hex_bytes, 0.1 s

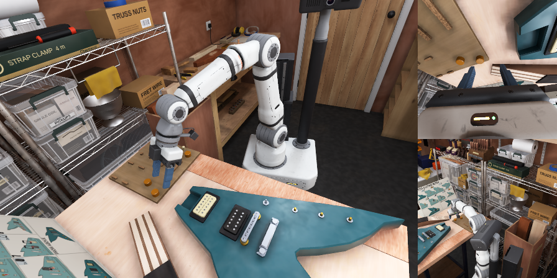R -211 476 439, -33 90 -28, 64 0 -77, 57. Base. Camera 561, -8 61 79, 99 13 0

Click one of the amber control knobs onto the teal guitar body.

7D470E8538247F78747B7800800800
